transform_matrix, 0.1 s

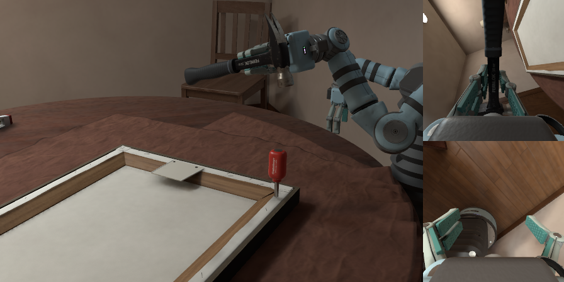R 455 -212 675, 0 0 -100, 0 -100 0, 120. L 435 517 1057, 41 91 -3, -30 10 -95, 22. Camera -2 1397 1283, 48 -79 -38, -86 -52 -1
right matrix: 1.000 0.000 -0.001 0.455 0.000 -1.000 -0.001 -0.212 -0.001 0.001 -1.000 0.675; gripper: 0.120
left matrix: 0.862 -0.303 0.407 0.435 -0.395 0.104 0.913 0.517 -0.319 -0.947 -0.030 1.057; gripper: 0.022

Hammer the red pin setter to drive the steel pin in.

right matrix: 1.000 0.000 0.000 0.455 0.000 -1.000 0.000 -0.212 0.000 0.000 -1.000 0.676
left matrix: 0.867 -0.289 0.406 0.433 -0.390 0.113 0.914 0.517 -0.310 -0.951 -0.015 1.060; gripper: 0.001
